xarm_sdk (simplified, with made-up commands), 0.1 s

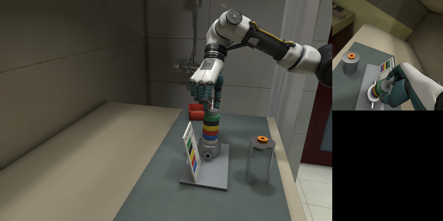R 577 -293 164, -9 7 -99, 61 79 0, 26, tips 15 18 125, 15 75 125, 6 44 74, -10 40 66, -22 39 60. Base. Camera 718 346 410, -2 -93 -37, -100 2 -1
arm.set_servo_cartesian([577.3, -293.1, 164.4, 179.7, -6.7, 142.7])
arm.set_gripper_position(229)
arm.move_thumb(14.9, 18.3, 124.5)
arm.move_index(15.0, 74.6, 125.3)
arm.move_middle(6.1, 43.5, 74.2)
arm.move_ring(-10.0, 40.1, 66.0)
arm.move_little(-21.6, 38.9, 59.7)
base.move(0.0, 0.0, 0.0)

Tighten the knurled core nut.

arm.set_servo_cartesian([577.3, -293.2, 164.1, 179.8, -6.7, 142.6])
arm.set_gripper_position(193)
arm.move_thumb(14.9, 22.8, 124.5)
arm.move_index(15.0, 71.1, 125.3)
arm.move_middle(6.0, 43.7, 74.4)
arm.move_ring(-10.0, 40.9, 65.8)
arm.move_little(-21.4, 38.8, 59.8)
